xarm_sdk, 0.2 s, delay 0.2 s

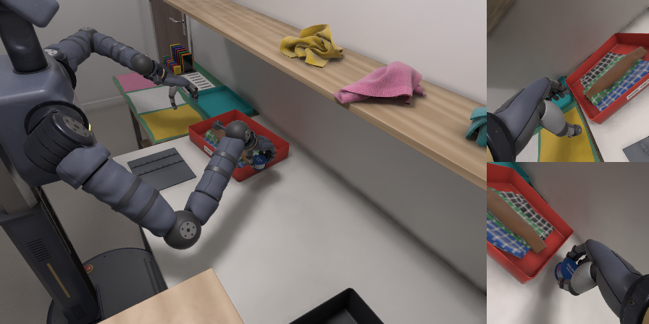R 608 -151 909, 10 4 -99, 92 39 10, 34, tips 15 22 124, 21 71 125, 4 72 125, -13 66 121, -27 68 109. L 487 230 983, 17 0 -99, -99 0 -17, 73, tips 15 -3 125, 21 -91 125, 4 -91 125, -13 -91 122, -27 -91 109. Base. Camera 154 -889 1588, 37 69 -62, 89 -47 1
right.set_servo_cartesian([607.9, -151.4, 909.4, 174.0, 0.2, 113.1])
right.set_gripper_position(304)
right.move_thumb(15.4, 22.2, 124.0)
right.move_index(21.5, 70.7, 125.4)
right.move_middle(4.4, 72.3, 125.3)
right.move_ring(-12.7, 66.4, 121.3)
right.move_little(-27.1, 68.4, 109.3)
left.set_servo_cartesian([487.2, 229.6, 983.1, -170.2, 0.2, -90.1])
left.set_gripper_position(645)
left.move_thumb(14.9, -2.8, 124.5)
left.move_index(21.0, -90.7, 125.3)
left.move_middle(4.1, -90.5, 125.3)
left.move_ring(-12.8, -90.9, 121.5)
left.move_little(-27.1, -90.8, 108.6)
base.move(0.0, 0.0, 0.0)

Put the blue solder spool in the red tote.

right.set_servo_cartesian([638.4, -120.3, 922.1, 174.2, 0.1, 117.3])
right.set_gripper_position(174)
right.move_thumb(15.4, 37.1, 120.8)
right.move_index(20.9, 63.3, 124.0)
right.move_middle(3.9, 67.9, 124.2)
right.move_ring(-12.5, 64.8, 120.8)
right.move_little(-27.0, 68.4, 109.3)
left.set_servo_cartesian([487.3, 229.8, 983.0, -170.2, 0.2, -90.2])
left.set_gripper_position(643)
left.move_thumb(15.0, -2.9, 124.6)
left.move_index(20.9, -90.9, 125.3)
left.move_middle(4.1, -90.7, 125.3)
left.move_ring(-12.8, -90.6, 121.4)
left.move_little(-27.2, -93.0, 107.5)
